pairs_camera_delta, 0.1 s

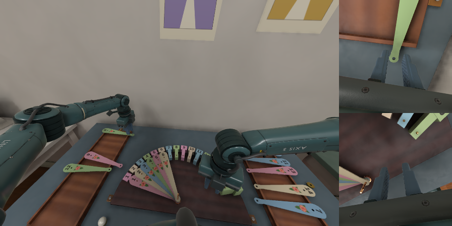R 144 249 383, -1 83 55, 90 25 -36, 25. L -244 109 693, 0 83 56, 22 -55 81, 25. Base. Camera 529, 0 -83 -56

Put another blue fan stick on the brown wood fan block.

R: position x=+39 y=+1 z=-2 rotation rx=+0.0 ry=+12.0 rz=+8.1 | L: position x=+0 y=+0 z=+0 grip=+1
